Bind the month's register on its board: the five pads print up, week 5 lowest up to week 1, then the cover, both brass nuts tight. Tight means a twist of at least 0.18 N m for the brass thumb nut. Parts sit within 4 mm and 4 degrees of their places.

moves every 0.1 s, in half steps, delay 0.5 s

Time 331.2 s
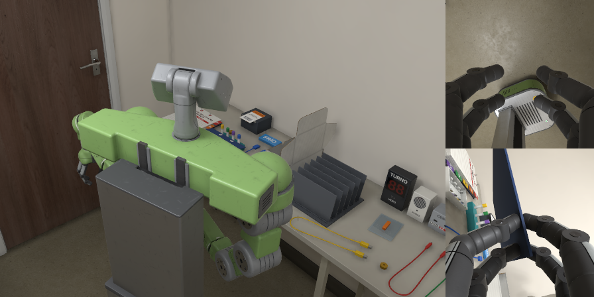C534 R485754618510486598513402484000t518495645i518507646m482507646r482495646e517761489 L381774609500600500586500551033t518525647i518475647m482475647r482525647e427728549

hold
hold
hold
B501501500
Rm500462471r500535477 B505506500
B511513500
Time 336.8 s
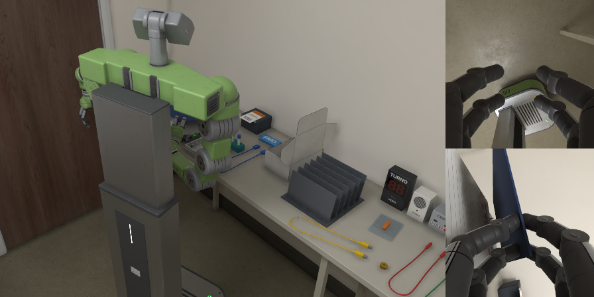C534 R459774725513487598514402485000t518494646i518507646m482507646r482494646e488763599 L355774718500600500587500550033t518525647i518475647m482475647r482525647e399728657

R500512496487498500500
R500510496479496499500
R498506496475496498500
R498506496475496498500
R498504496480496500500
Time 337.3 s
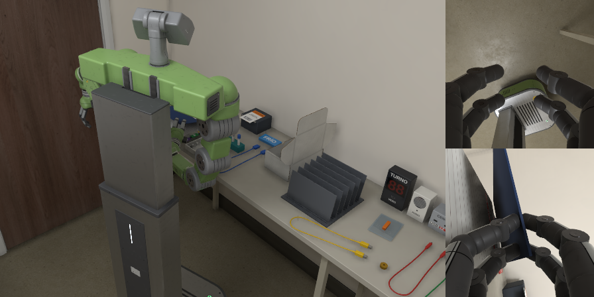C534 R459777726512489599514402487000t518494646i518507646m482507646r482494646e488763599 L355774718500600500587500550033t518525647i518475647m482475647r482525647e399728657

R499504498487498500500
R499502498493498499500
hold
hold
hold
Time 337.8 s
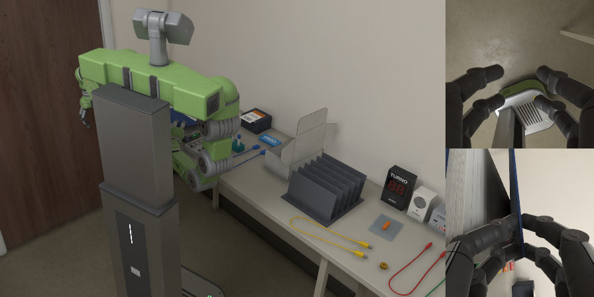C534 R458781725509507599513401506000t518494646i518506646m482506645r482494647e490762596 L355774718500600500587500550033t518525647i518475647m482475647r482525647e399728657

R500498496496500502500t500512494i500479488m500479487r500519491
R500500496492500502500t500499500i500499500m500499500r500501500
R500504496485498500500i500501500m500501500r500499500
R500506496478496501500t500499500i500501500m500501500r500499500
R500508496472496502500t500499499i500502499m500501499r500499499
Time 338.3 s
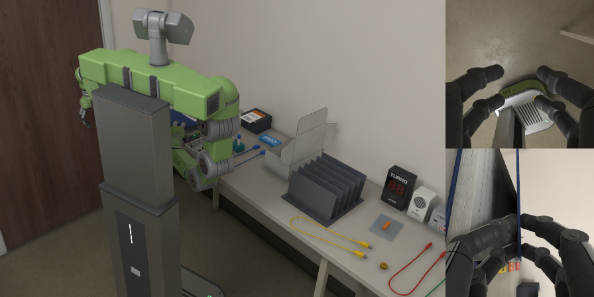C534 R458782725508512599513401511000t518493646i518506646m482506645r482494647e490762596 L355774718500600500587500550033t518525647i518475647m482475647r482525647e399728657

R499508494470496501500t500498499i500502499m500502499r500498499
R499508494468496502500t500495499i500505500m500506500r500494499
R498506492470496503500t500495500i500505501m500506501r500493500
R497506484477498502500t500496500i500504501m500504501r500496500
R495504476483498501500t500498500r500499500
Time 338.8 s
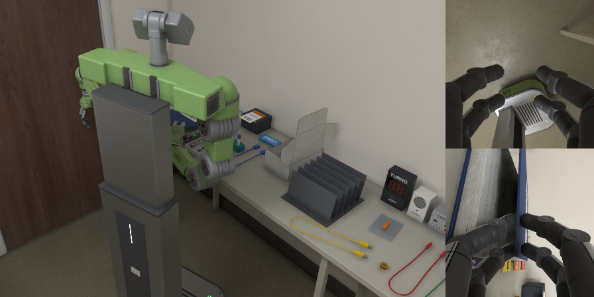C534 R458783725507522597513403521001t518491647i518508646m482508646r482491647e490760596 L355774718500600500587500550033t518525647i518475647m482475647r482525647e399728657

R496502464489498501500
R496498458i500499500r500502499
R496490458t500505498i500493497m500494498r500508497
R497482461t500509497i500488495m500489496r500513495
R497462470t500511496i500486494m500485494r500515494
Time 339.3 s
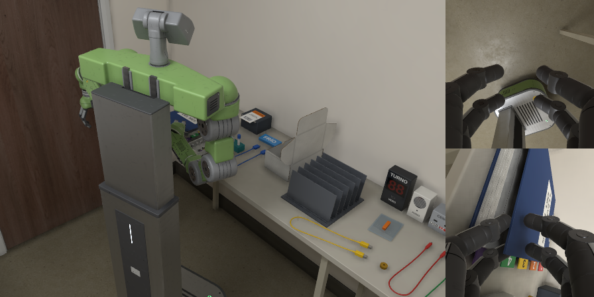C534 R457786722503547588513412546013t518484647i518513646m482514646r482485647e490755598 L355774718500600500587500550033t518525647i518475647m482475647r482525647e399728657

R496444478t500498502i500507502m500505502r500495502
R499432487i500510504
R500436491
R500442496
R501452497
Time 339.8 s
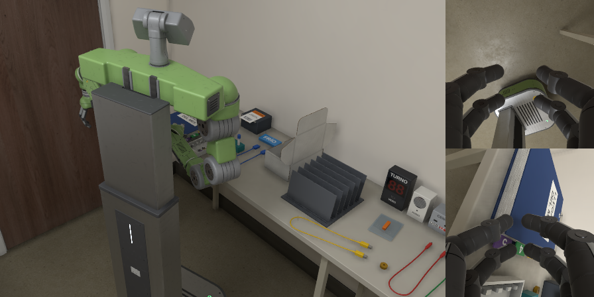C534 R456785714502550587513414549004t518488645i518508644m482509645r482491644e492756592 L355774718500600500587500550033t518525647i518475647m482475647r482525647e399728657

R501468497
R501478497
hold
hold
hold
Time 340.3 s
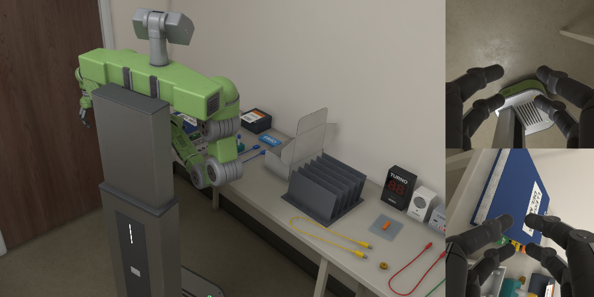C534 R456769711502550587513414549011t518486647i518514647m482514646r482486646e492753591 L355774718500600500587500550033t518525647i518475647m482475647r482525647e399728657

B499496499
B495485496
B490469492
B485456489
R509492487 B483450488
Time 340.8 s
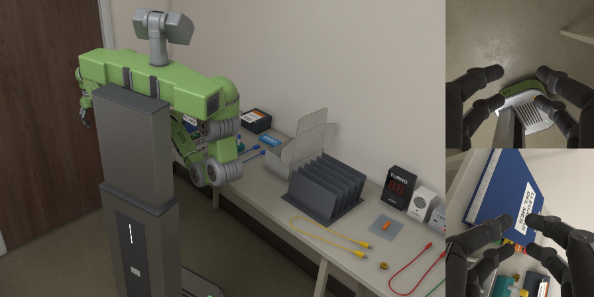C534 R456765711502550587513414549012t518486647i518514647m482514647r482486646e492752591 L355774718500600500587500550033t518525647i518475647m482475647r482525647e399728657

B483451488
B486460490
B492475494
hold
hold
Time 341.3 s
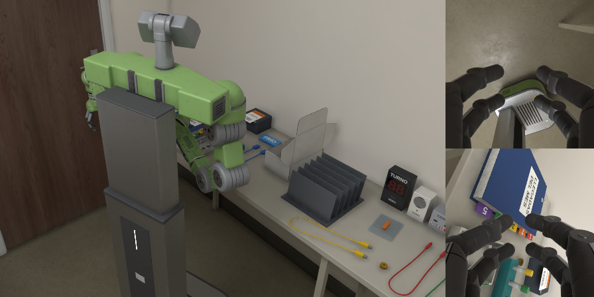C534 R470765697505550587515414549012t518486647i518514647m482514647r482486646e503752576 L369773708500600500588500547033t518525647i518475647m482475647r482525647e412728645

hold
hold
hold
hold
hold
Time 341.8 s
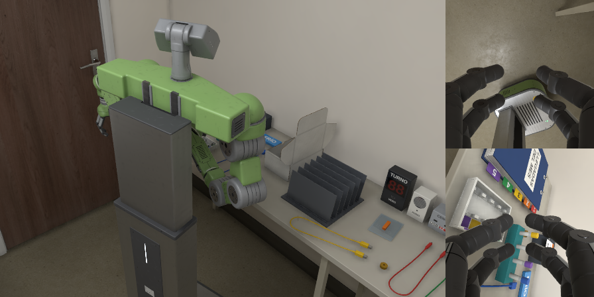C534 R479765687506550587516414548012t518486647i518514647m482514647r482486646e509752566 L379773699500600500589500546033t518525647i518475647m482475647r482525647e420728637

hold
hold
hold
R507492492498500496500t500499500i500502500m500501500r500498500
R519482484494502492500t500493500i500507500m500507500r500493500
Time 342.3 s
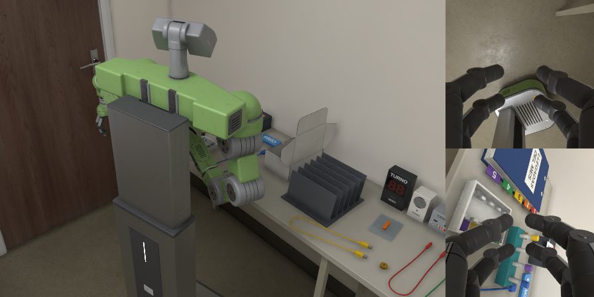C534 R479765687506550587516414548012t518486647i518514647m482514647r482486646e510752566 L379773699500600500589500546033t518525647i518475647m482475647r482525647e420728637

R537470476489502485500t500489500i500511500m500511500r500489500
R552460469484504479500
R566448462478506473500
R575440458473506466500
R580436454472506464500
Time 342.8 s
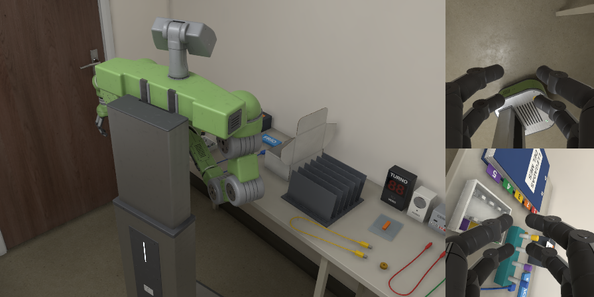C534 R480764686508551586513414550015t518484647i518516647m482515647r482484646e510751566 L378774700500600500589500546033t518525647i518475647m482475647r482525647e420728637

R582434453472508464500
R582436453472508464500
R582436453470508463500
R582438453471508465500
R580438454473508466500
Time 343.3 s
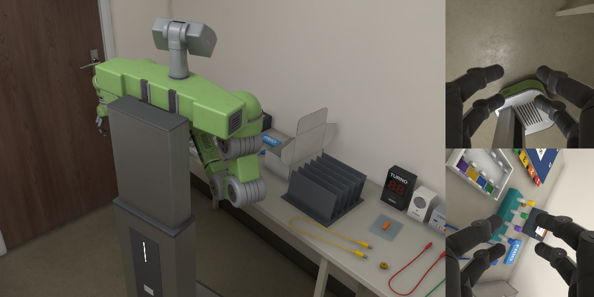C534 R495753678523561576497422563034t518475647i518525647m482525647r482475646e511747566 L378774700500600500589500546033t518525647i518475647m482475647r482525647e420728637

R583448450472506469500
R586458447473506475500e508492512 Le498498501
R588474443475504483500e513500500
R590486442478504490500e520500491
R593498439479504497500
